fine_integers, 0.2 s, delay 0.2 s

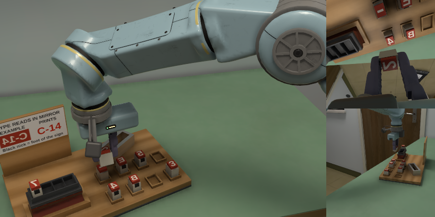R 724 -138 930, -2 -1 -100, -86 -51 3, 24. Base. Camera 519 396 1397, 13 -83 -55, -99 -15 0
72393,-13792,93026,27132,-15382,-182,2402,0,0,0

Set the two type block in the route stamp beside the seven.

75542,-11108,93100,31510,-5992,931,1766,-7,-11,-1
